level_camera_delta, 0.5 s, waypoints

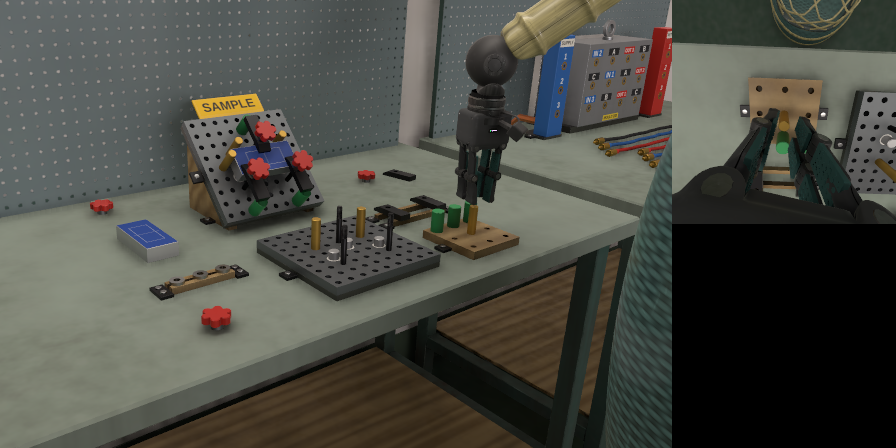R 267 388 1202, -1 100 1, -91 0 -41, 24. Base. Camera 489, 1 36 93, 100 -3 0

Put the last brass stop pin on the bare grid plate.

R500536500500500500500 B500500500
